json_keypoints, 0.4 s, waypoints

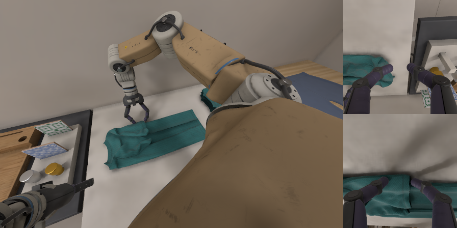R 418 -262 26, -26 19 -95, -56 -83 -1, 41, tips 0 -29 146, 0 29 147. L 333 49 95, 34 -23 -91, 56 83 0, 24, tips 0 21 146, 0 -20 146. Base. Head -54 49. Camera 74 -64 497, 38 -53 -76, -81 -58 0
{"right": {"points": [448.8, -284.8, 139.1, 434.8, -236.6, 26.0, 400.4, -287.0, 25.2], "thumb": [0.0, -29.1, 146.0], "index": [0.0, 28.5, 146.9]}, "left": {"points": [292.0, 76.5, 204.5, 345.3, 67.5, 95.1, 320.3, 30.8, 94.9], "thumb": [0.0, 21.0, 146.2], "index": [0.0, -20.1, 146.2]}, "base": [0.0, 0.0, 0.000], "head": [-0.949, 0.862]}

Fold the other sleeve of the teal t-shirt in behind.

{"right": {"points": [447.5, -285.2, 128.3, 433.7, -237.1, 15.0, 399.3, -287.4, 14.3], "thumb": [0.0, -29.2, 146.0], "index": [0.0, 28.6, 146.8]}, "left": {"points": [291.9, 76.3, 204.7, 345.2, 67.5, 95.2, 320.0, 30.7, 95.0], "thumb": [0.0, 21.3, 146.4], "index": [0.0, -20.2, 146.1]}, "base": [0.1, 0.1, 0.000]}
